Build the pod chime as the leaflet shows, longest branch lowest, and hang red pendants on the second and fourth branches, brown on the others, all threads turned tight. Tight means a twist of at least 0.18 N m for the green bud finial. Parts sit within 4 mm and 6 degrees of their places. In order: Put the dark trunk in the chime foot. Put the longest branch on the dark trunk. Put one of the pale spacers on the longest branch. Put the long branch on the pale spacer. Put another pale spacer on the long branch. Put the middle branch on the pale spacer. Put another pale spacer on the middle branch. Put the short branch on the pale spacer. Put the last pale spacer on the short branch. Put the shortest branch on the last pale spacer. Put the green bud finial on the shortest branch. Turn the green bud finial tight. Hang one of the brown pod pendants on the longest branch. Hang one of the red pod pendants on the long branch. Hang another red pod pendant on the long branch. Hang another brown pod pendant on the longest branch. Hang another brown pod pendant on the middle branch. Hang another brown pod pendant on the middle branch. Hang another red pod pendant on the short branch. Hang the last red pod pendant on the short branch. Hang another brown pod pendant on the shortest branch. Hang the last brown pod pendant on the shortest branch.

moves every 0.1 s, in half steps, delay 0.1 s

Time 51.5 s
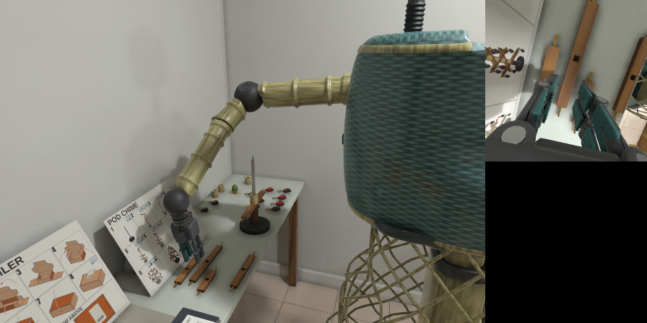C519 R447677518514598513592491462035e504547580

hold
hold
R501500503
hold
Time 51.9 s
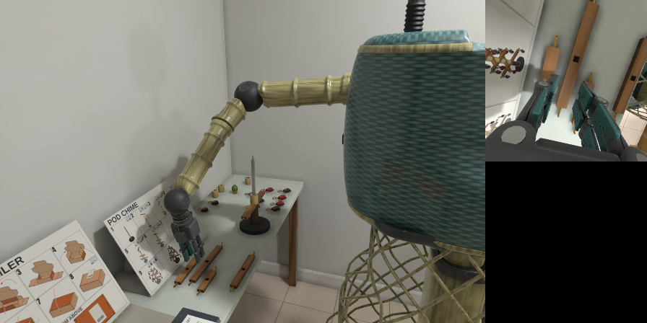C519 R447677518514598513592492463035e504547580

R502500501
hold
hold
R500522484
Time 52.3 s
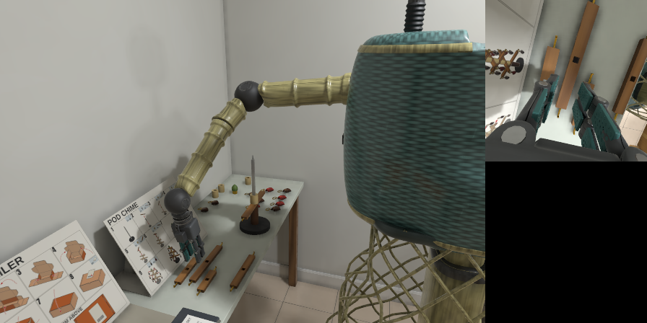C519 R447677518514598513592492463035e504547581

R500544468500502500500
R501556466
R500550477500502500500
R504544486
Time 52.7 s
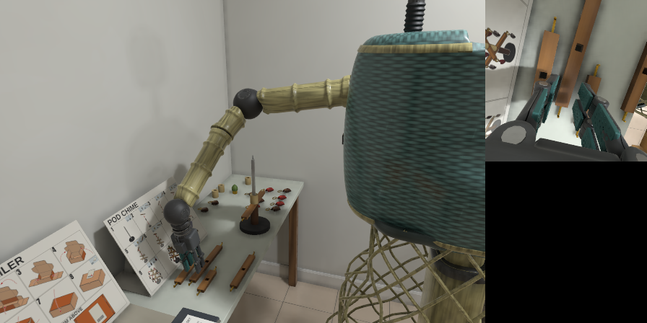C519 R447688513515598513592491461035e503556574

R503534495
R501520498
hold
R501500498500500500465
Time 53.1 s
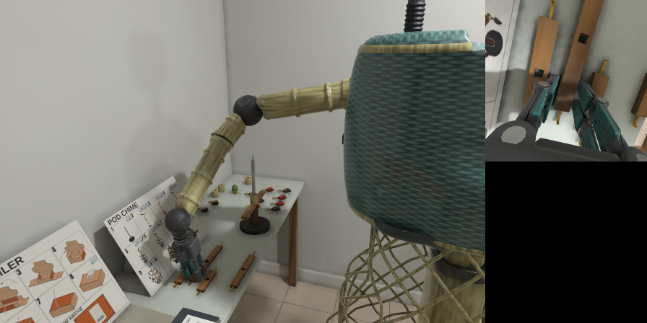C519 R448692512515598513592491461035e503559572

hold
R502502501
hold
hold
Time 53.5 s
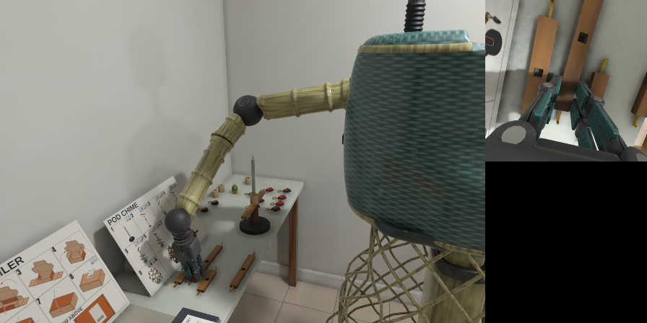C519 R448692512515598513592491461025e503559572

R500502500
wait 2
R495470504
R492434509500496500500
R505406528500488500500
R525400545498478499500
